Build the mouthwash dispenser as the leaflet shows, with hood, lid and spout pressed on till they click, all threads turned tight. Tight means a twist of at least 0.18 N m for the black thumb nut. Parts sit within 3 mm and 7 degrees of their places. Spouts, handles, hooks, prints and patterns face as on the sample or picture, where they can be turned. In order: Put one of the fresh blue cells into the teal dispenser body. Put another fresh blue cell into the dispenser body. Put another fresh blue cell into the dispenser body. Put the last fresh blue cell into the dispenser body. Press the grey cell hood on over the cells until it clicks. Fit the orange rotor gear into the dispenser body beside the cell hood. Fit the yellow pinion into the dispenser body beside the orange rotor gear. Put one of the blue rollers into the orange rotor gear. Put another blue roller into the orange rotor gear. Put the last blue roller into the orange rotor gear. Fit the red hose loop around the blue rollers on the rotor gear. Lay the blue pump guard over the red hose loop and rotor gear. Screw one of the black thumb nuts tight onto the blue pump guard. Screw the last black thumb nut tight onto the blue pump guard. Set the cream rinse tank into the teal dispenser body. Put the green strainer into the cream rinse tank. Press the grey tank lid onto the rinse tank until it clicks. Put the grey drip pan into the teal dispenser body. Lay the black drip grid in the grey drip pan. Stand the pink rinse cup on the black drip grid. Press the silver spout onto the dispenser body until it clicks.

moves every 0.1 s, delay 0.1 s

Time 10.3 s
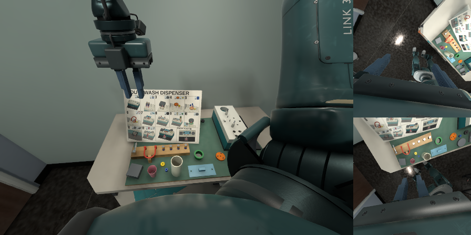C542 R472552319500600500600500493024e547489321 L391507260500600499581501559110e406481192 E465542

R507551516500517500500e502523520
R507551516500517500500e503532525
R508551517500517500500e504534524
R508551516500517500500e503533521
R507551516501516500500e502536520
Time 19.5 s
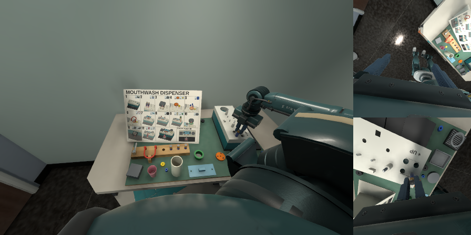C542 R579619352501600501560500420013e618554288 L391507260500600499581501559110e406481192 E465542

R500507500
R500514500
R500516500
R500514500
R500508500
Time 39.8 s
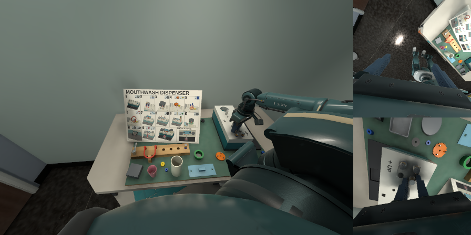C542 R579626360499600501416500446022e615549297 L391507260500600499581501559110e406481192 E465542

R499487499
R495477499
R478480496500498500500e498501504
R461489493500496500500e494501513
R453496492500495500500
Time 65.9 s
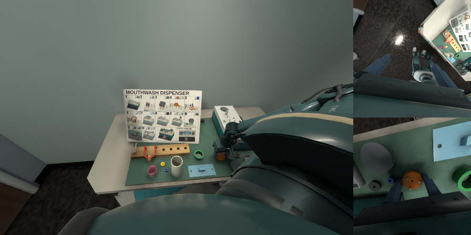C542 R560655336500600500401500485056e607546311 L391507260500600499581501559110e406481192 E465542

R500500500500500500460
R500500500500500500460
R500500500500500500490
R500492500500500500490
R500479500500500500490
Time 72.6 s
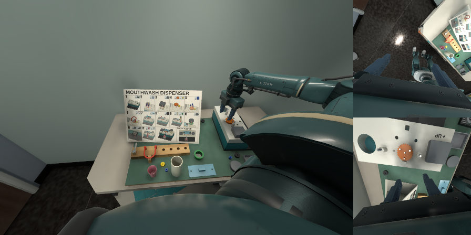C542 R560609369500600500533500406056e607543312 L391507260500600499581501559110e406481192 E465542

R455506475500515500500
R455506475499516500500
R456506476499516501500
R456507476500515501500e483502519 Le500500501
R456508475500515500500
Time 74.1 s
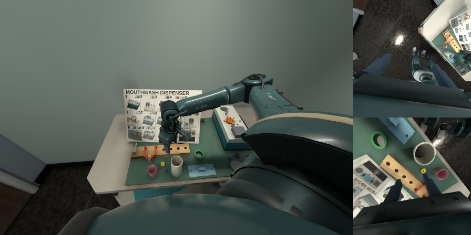C542 R488626327500600500450500413056e558556341 L391507260500600499581501559110e406481192 E465542

R479528488500507501500
R488520493500504501500
R496508498
R500502500500501500500
hold
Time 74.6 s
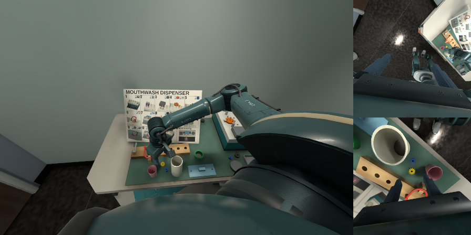C542 R480637322500600500442500418056e551561341 L391507260500600499581501559110e406481192 E465542

hold
R500508500500499500473
R500517500e496505499
R500521500500500500500e496506499
R500521501
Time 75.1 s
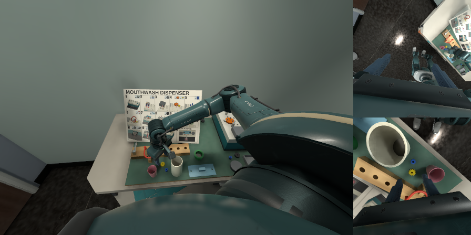C542 R480642322500600500442500418043e549563340 L391507260500600499581501559110e406481192 E465542

R500521500
R500521500
R500520500
R500516500
R500509500
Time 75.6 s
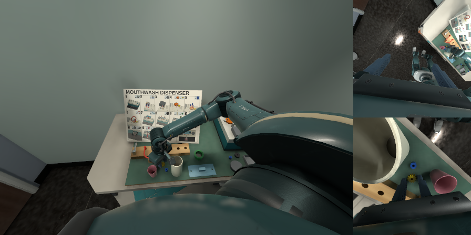C542 R480652322500600500442500419029e548568339 L391507260500600499581501559110e406481192 E465542

hold
R500500500
hold
R500500500500500500471
hold
hold
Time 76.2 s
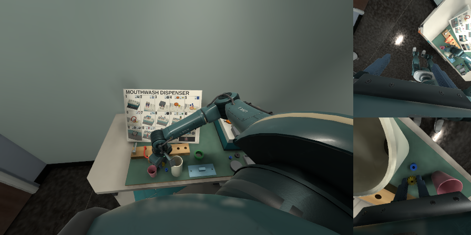C542 R480654322500600500442500418021e548569339 L391507260500600499581501559110e406481192 E465542

hold
R500498500
R500487500
R503474502500501500500
R514467509500504500500
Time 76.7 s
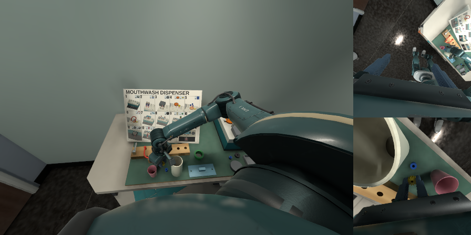C542 R481648323500600500442500419020e549566339 L391507260500600499581501559110e406481192 E465542

R525467517500507500500
R532470521499509500500
R537474524499510500500e541478494
R538475525500510500500
R538475525500510499500
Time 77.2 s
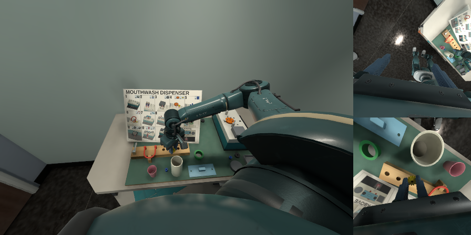C542 R496634333499600500430499428020e566557339 L391507260500600499581501559110e406481192 E465542

R537475524500510499500
R538475525500510500500
R538476525500510500500
R539476526500510499500
R539477526500510499500
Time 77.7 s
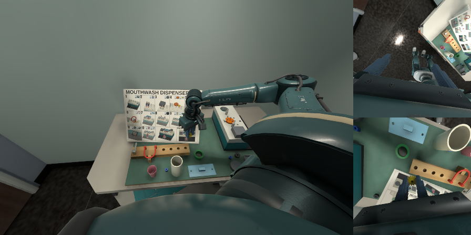C542 R519618349499600500417499445020e590548328 L391507260500600499581501559110e406481192 E465542

R538479526500510500500
R540479526500510500500
R540481526500510500500
R541487527500511499500
R542495528500511499500
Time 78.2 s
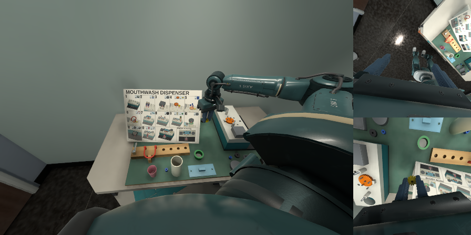C542 R541608364499600500407499463020e601544318 L391507260500600499581501559110e406481192 E465542

R541504528500511500500
R543509528501512500500
R542513527501511499500
R541515527500511499500
R540517527500511500500
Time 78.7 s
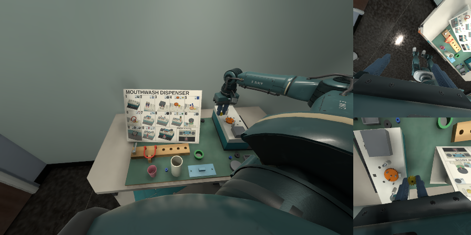C542 R564613380499600499401499484020e603545317 L391507260500600499581501559110e406481192 E465542

R538517525501510500500
R530518519501507499500
R519518513501505499500
R508512506
hold
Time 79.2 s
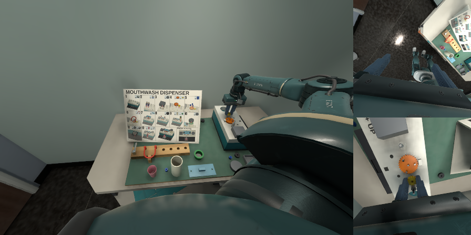C542 R578622389499600500400499496020e600546320 L391507260500600499581501559110e406481192 E465542

R500500500
hold
hold
R500503499499500500500
R500505499
R500507500
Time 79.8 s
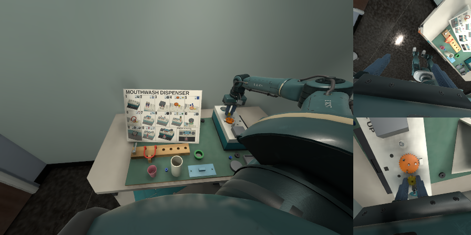C542 R578622389500600500400500496020e599547320 L391507260500600499581501559110e406481192 E465542

R499507500
R499508500
R500509500
hold
R500502500
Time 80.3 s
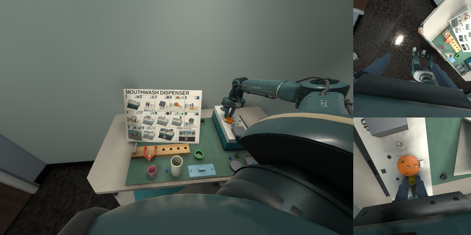C542 R578627389500600499400500496020e598548321 L391507260500600499581501559110e406481192 E465542

hold
hold
R500500500500500500510
hold
hold
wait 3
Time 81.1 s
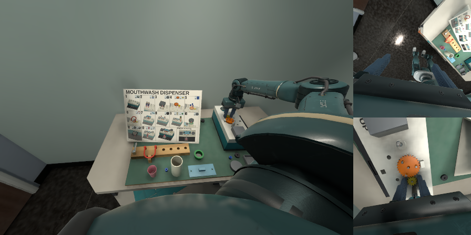C542 R578627389500600500400500496030e598548321 L391507260500600499581501559110e406481192 E465542

R500494500
R500482500
R506475493500498500500
R517477481500496500500
R526483471500493500500
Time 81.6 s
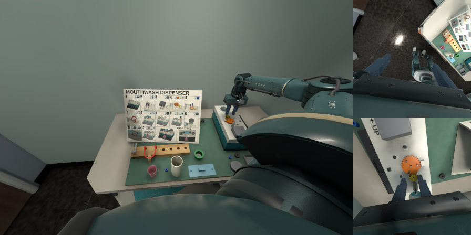C542 R580619387500600500400500494030e601546318 L391507260500600499581501559110e406481192 E465542

R530489466500492500500
R532493464499491500500
R533495463499491501500
R532500464500492501500e517492463
R532506464500492500500
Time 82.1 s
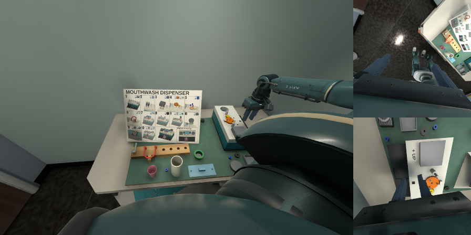C542 R600615366500600500403500477030e616538296 L391507260500600499581501559110e406481192 E465542

R530514466500491500500
R528521469500492500500
R525529473500493500500
R521537476500495500500e502503493
R518540480500496500500e501508499
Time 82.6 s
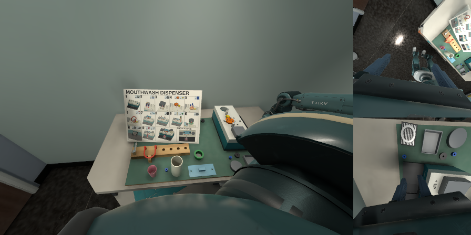C542 R614628350499600500407500463030e619536285 L391507260500600499581501559110e406481192 E465542

R517540482500496500500e500508503
R514538484500496500500e499508507
R510533489500497500500e498508510
R506522494e498506509
R503509498500499499500e499503505
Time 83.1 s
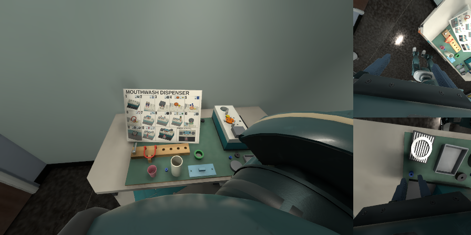C542 R621646343499600500409499458030e619540287 L391507260500600499581501559110e406481192 E465542

hold
hold
hold
R500508500500500500492
R500515499
